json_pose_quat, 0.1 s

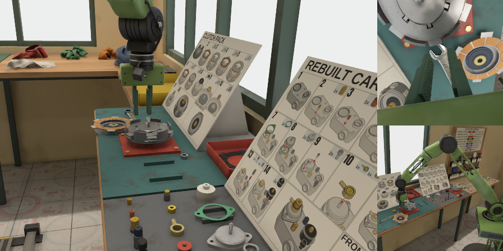R 854 143 863, -1 -1 -100, -78 62 0, 25. Base. Camera 185 -480 1154, 77 54 -33, 58 -81 4
{"arm": {"position": [0.854, 0.143, 0.863], "rotation": [0.005, 0.434, -0.901, 0.002], "gripper": 0.025}, "base": [0.000, 0.000, 0.000]}

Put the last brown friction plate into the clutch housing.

{"arm": {"position": [0.860, 0.171, 0.863], "rotation": [0.005, 0.419, -0.908, 0.002], "gripper": 0.028}}
